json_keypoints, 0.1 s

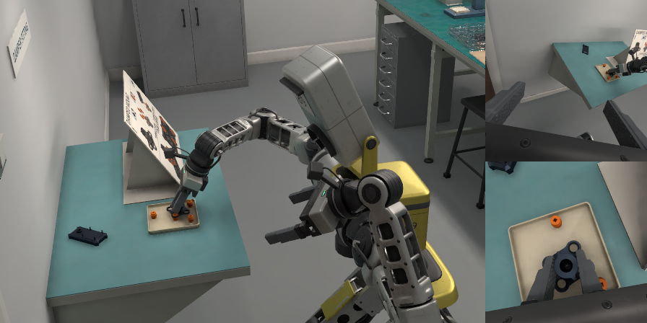R 456 -289 37, 51 -5 -86, -8 -100 1, 28. L 256 281 325, 69 -53 -49, -55 -83 13, 110. Base. Camera 447 1314 1011, -10 -88 -47, -99 15 -6
{"right": {"points": [395.0, -283.3, 139.5, 458.5, -264.9, 36.5, 454.5, -313.1, 36.8]}, "left": {"points": [173.5, 345.6, 384.5, 220.1, 227.8, 333.8, 291.5, 335.1, 316.8]}, "base": [0.0, 0.0, 0.000]}

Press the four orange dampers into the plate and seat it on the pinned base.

{"right": {"points": [394.7, -281.4, 136.8, 456.4, -279.0, 33.4, 454.7, -298.9, 33.9]}, "left": {"points": [175.3, 345.0, 384.8, 221.8, 227.2, 333.9, 293.2, 334.5, 316.9]}, "base": [-0.2, 0.0, 0.000]}
